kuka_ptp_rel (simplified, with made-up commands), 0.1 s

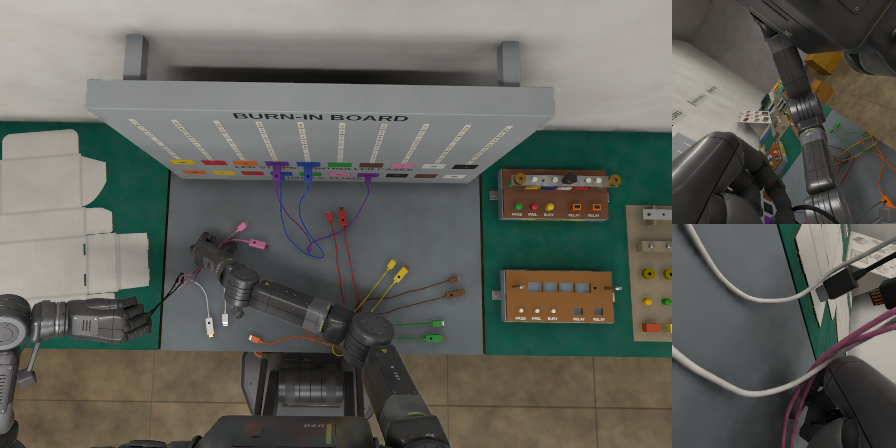R joints 35 -10 -75 65 3 -40 -15, 421 233 1, 61 -4 -79, 6 100 0, 20, tips 16 21 107, 17 69 108, 6 43 74, -10 40 65, -21 39 59. L joints -24 67 40 124 134 -84 -78, 248 287 322, 20 -41 -89, 22 91 -36, 0, tips 17 -41 108, 19 -51 109, 7 -45 63, -10 -43 56, -22 -42 51. Torso joints 383. Base. Camera 308 -67 1275, 13 -1 -99, 1 -100 1

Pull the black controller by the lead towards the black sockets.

R: GRIP(23.1)
R: SET_thumb({thumb_x -0.1, thumb_y 3.9, thumb_z -1.0})
R: SET_index({index_x 1.1, index_y -2.0, index_z -0.5})
